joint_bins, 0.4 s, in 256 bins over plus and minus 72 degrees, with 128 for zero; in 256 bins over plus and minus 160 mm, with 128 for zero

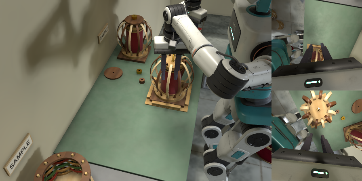R joints 126 31 -99 120 -57 86 33, 315 -94 270, -2 -4 -100, 78 -62 0, 38. L joints 120 47 -97 111 -66 97 -17, 391 196 282, -1 0 -100, 99 14 -1, 37. Torso joints 365. Base. Camera 412 1019 958, 10 -73 -68, -99 -13 -1

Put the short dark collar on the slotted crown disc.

131 160 125 135 124 140 108 76 125 97 127 102 129 123 156 85 128 128 128 128
